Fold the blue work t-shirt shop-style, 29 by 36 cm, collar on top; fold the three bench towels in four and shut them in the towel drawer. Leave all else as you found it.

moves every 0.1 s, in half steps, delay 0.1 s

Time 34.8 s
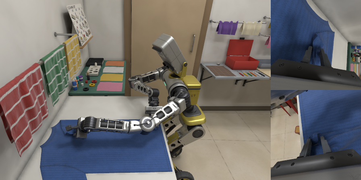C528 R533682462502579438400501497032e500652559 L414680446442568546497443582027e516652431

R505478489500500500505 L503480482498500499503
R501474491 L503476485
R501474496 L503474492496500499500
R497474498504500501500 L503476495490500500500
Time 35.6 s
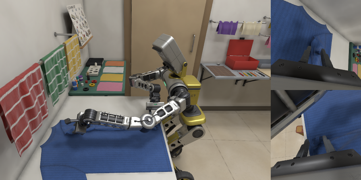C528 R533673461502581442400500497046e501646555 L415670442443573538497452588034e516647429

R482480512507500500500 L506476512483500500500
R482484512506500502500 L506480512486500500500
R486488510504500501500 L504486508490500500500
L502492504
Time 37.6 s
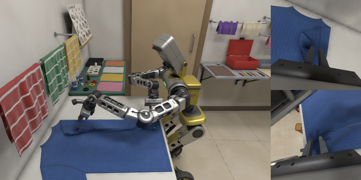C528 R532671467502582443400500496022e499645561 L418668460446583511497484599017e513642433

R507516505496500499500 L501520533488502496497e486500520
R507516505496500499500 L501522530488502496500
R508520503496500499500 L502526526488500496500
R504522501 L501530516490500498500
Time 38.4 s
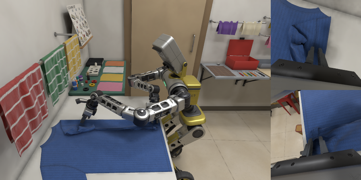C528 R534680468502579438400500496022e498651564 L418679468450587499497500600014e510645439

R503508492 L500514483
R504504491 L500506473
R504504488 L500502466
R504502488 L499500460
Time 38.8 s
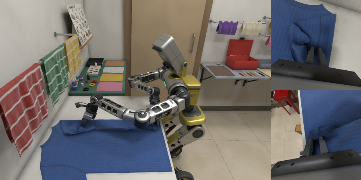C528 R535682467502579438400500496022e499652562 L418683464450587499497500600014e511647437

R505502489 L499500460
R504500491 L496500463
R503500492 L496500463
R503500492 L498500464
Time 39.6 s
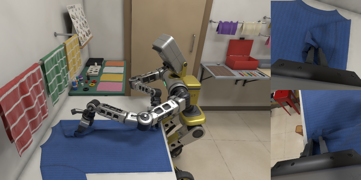C528 R537683462502579438400500496022e501652558 L417683448450587499497499600014e514647433

R503500492 L498500464
R504500491 L498500464
R504500491 L497500466
R504500491 L495500465
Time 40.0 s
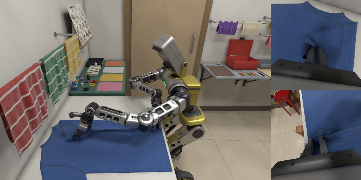C528 R537683461502579439400500496022e502652556 L417683441450587499497499600014e515647432

R504500491 L495498465
R502500490 L497496466
R501498491 L499496467
R500490493 L499494467
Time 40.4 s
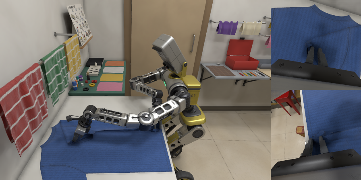C528 R538683459502579439400500496022e502652554 L416683433450587499497499600014e515646431

R500484493 L499490467
R500484493 L498488474
R501486496 L500490483
L499494492
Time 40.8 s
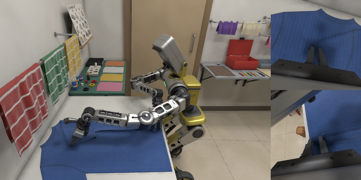C528 R538680457502579439400500496022e503650553 L416681426450587499497499600014e514644432

hold
hold
hold
R493492503503500500505 L503494510e505494493
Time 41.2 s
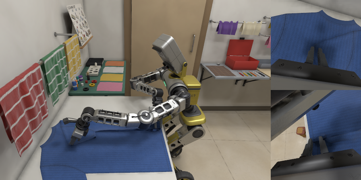C528 R538679457502579438400500496022e503650552 L415680425450587499497499600014e514644432

R485484507506500499515 L502484521e507488493
R476476513510500500500 L503474534e502490497
R470474515512500501511 L505474545
R464482516512502501500 L507482549499502502500
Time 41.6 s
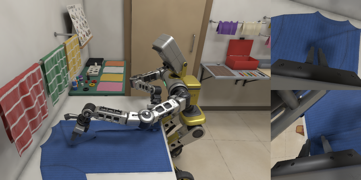C528 R534675459502582443400500496048e502647553 L416676431450587499497500600014e514642431

R462494520512502501511 L506492551499506502500
R459500520513500499500 L505500555499510502500
R457500523514500500512 L505500559500512503500
R456502525513500502500 L503500558501512506500
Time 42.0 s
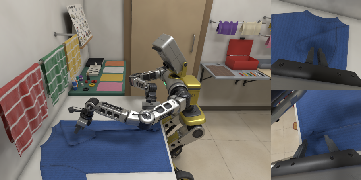C528 R526674463502587451400501497071e501644555 L417675443449586501502501600014e515643430

R454502524512500501512 L503502558501512506500
R454504524513500499500 L505504559500512503500
R457504523514500500512 L505502559500512503500
R459504523513500502500 L505502555500512503500e498498503
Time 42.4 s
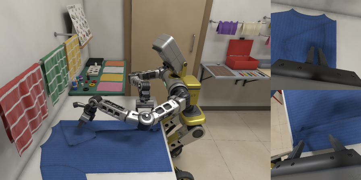C528 R516674468502591459400501497095e499643558 L418675456446584506511500599014e515645431

R459508523513500502507 L505504552502514504500e498504503
R463518521514500500500 L504514549501518506500e502514501
R467528519514500500503 L505526545501522506500e503518500
R475530514512500501500 L505528535502518504500
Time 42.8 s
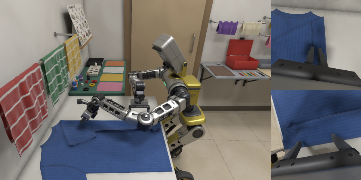C528 R507678474501595470400500497105e499641560 L419678468444582514525501597014e515647432

R482526512509500501500 L504524522500514503500
R491516506 L502512511
L500504503
hold
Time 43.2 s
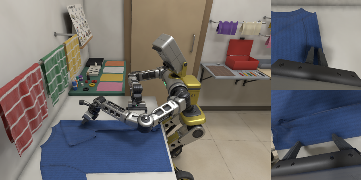C528 R505682475501597474400500497105e499642560 L420681471444581517531501595014e515649431

hold
L500500500
R500500500
R501504498 L499502502
R500506497
R500506497 L497502500
R500506500 L498502499
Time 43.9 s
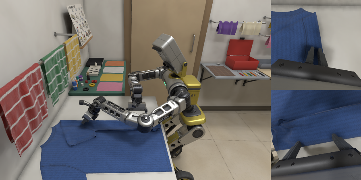C528 R505682475501597474400500497105e499643560 L420681471444581517531501595014e515649432

R500506500 L499502502
R500506500 L499502502
R501506498501500498500
L498504499
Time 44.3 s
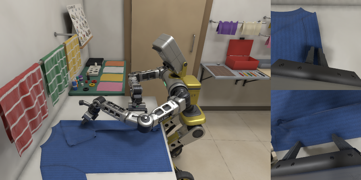C528 R505683475500597474400500497105e499643560 L419682471444581517531501595014e515650432

hold
R499504504 L498502506
R499506512 L500500514
R498504523 L498500523
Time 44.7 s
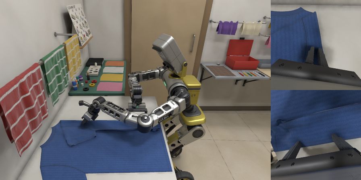C528 R505684475501597474400500497105e499643560 L419682472444581518531501595014e515650432

R499504533 L499500533
R498504538 L498500540
R497506539 L500498542
R498506540 L498498540
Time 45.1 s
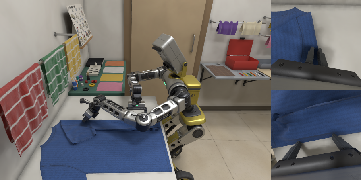C528 R505685481501597474400500497105e497645566 L419682478444581517531501595014e512650436

R500506539 L500498542
R500508542 L498500540
R499512543 L498500540
R497514542 L499500536
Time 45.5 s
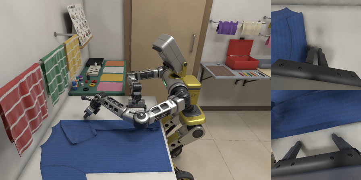C528 R504685489501596473400500497105e495647574 L419682487444581517531501595014e510650440

R496516537 L499498529
R499518526 L499500519
R499518519
hold
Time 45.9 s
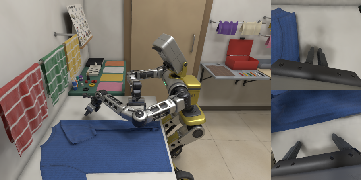C528 R504685494501596471400500497105e495648580 L419682493444581517531501595014e508650444

R498518513
hold
R498512513 L500498500
R498504513510500500500 L500492500502502501500
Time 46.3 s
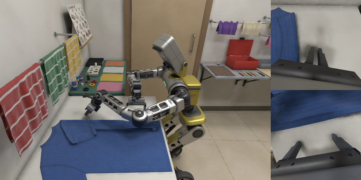C528 R504685495501596471400500496105e495648580 L419682494444581517531501595014e508650444

R498492510 L501486496
R498478503507502500500 L501484488
R500472490507502500500 L502484477
R502480472 L501490464
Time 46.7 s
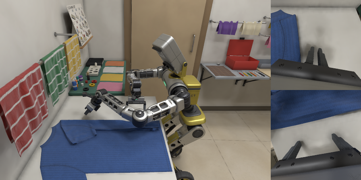C528 R504682496501597476400500497105e495646580 L419679492444581519532500595014e508649443

R502486452 L501496450
R502490435 L502498438501500498500
R502494431 L502498435
R500498437 L500500444
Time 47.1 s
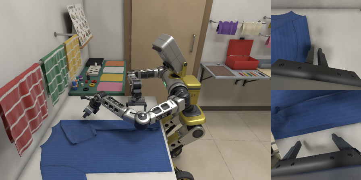C528 R504679485501598478400500497105e496642569 L419678480444581519531500595014e511649437

R501506450 L500506458
R502518462 L501516471
R500526476 L500522483
R500524490 L499520492
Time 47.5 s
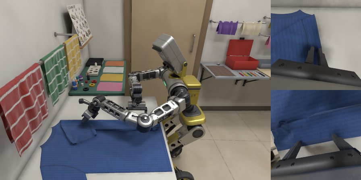C528 R505682475501598478400500497105e499642558 L419680472444581519532499595014e514650433

R500518500 L498516499
R499516502 L500516500
R500516500 L500514500
R499516502 L500512500
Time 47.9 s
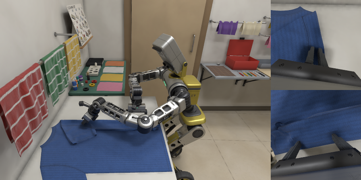C528 R505685474500597477400500497105e500644557 L419683471444581519531500595014e515652433

R499518502
hold
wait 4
R499514502 L500512500
R500510503 L500514500
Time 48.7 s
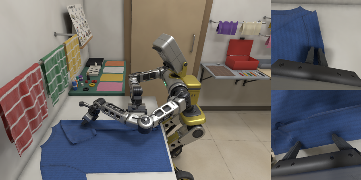C528 R505685474500597477400500497105e500644558 L419684472444580519531500595014e515652432

R500510507 L499514504
R500510514 L499514512
R498510523 L500514524
R497510532 L499514533e491498513
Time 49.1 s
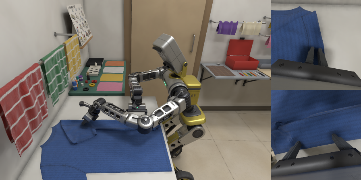C528 R505685476500597477400500497105e499644559 L419684473443580519531500595014e515653433

R497510539e487500535 L500514539
R496510544 L499514543
R497508547 L499514546
R497508547 L499514546
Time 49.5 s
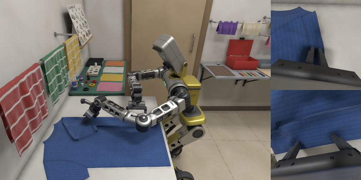C528 R504685484500597477400500497105e497644566 L419684481443580519531500595014e513652436

R496508544 L499514543
R498508540 L500514539
R499508533 L500514532
R498508523 L500514524
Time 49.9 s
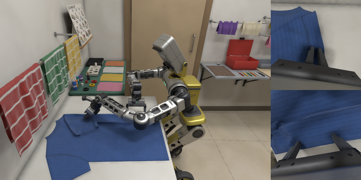C528 R504685492500597477400500497105e495645574 L419684489443580519531500595014e510652440

R500508514 L500514514
hold
hold
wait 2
R499508512 L501514513
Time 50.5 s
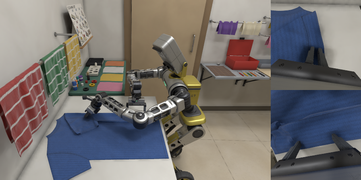C528 R504685494500597477400500497105e495645577 L418684491443580519531500595014e509652442

R499508522 L501514523
R499508536 L501514537
R498508548 L501514547
R498508555 L501514554
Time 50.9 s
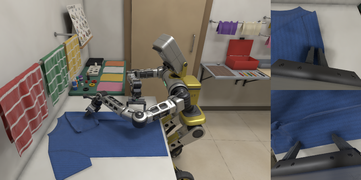C528 R504685499500597477400500497105e494646581 L419684496443580519531500595014e508652444

R498508555 L501514554
R499508553 L501514554e485494536
R499508553 L501514554
R500508556 L501514554
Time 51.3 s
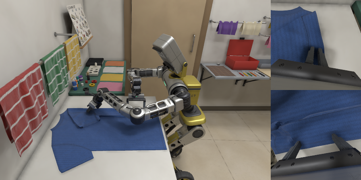C528 R504685510500597477400500497105e494647591 L419684507443580519531500595014e505651451

R500508556 L501514554
R498508555 L501514554
R499508553 L502514553
R501508554 L502514553
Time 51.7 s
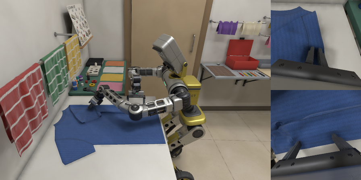C528 R504685522500597477400500497105e497648605 L419684520443580519531500595014e502651461

R500508556 L501514554
R498508555 L502514556
R499508553 L502514556
R501508554e524496556 L501514554
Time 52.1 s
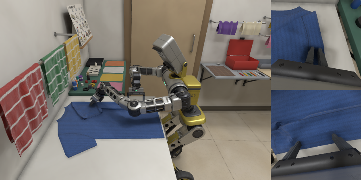C528 R504685533500597477400500497105e501649616 L419684531443580519531500595014e501650470

R500508556 L501514554
R500508556 L501514554
R499508553 L502514553
R500508542 L503514541
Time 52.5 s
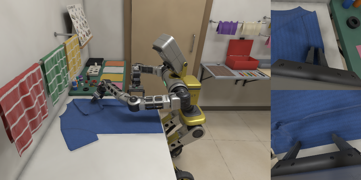C528 R504685543500597477400500497105e505648625 L419684540443580519531500595014e501649478

R499508529 L500514527
L500514514
R500508507
hold
